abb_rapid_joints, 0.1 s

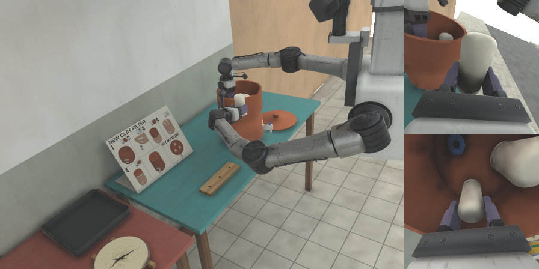R joints 92 26 -100 40 98 -86 148, 714 -323 286, 0 0 -100, -73 69 0, 47. L joints 67 7 -66 59 138 -64 -71, 583 -125 327, -32 -94 -14, -94 30 16, 47. Torso joints 350. Base. Camera 83 1254 1086, 40 -76 -51, -91 -38 -14
T_ROB_R: MoveAbsJ [92.3,26.0,-99.6,40.5,97.7,-85.9,147.6], vmax, fine, tool0;
T_ROB_R: g_MoveTo 46.8;
T_ROB_L: MoveAbsJ [67.4,7.0,-65.7,59.1,138.4,-64.3,-70.8], vmax, fine, tool0;
T_ROB_L: g_MoveTo 47.0;
Set_torso [350.1];
Set_base [0.0,0.0,0.0];

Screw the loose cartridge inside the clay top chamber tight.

T_ROB_R: MoveAbsJ [92.3,26.3,-99.6,41.2,97.6,-85.7,148.2], vmax, fine, tool0;
T_ROB_R: g_MoveTo 57.8;
T_ROB_L: MoveAbsJ [67.4,7.1,-65.7,59.2,138.4,-64.2,-70.7], vmax, fine, tool0;
T_ROB_L: g_MoveTo 42.2;
Set_base [0.1,0.1,0.0];
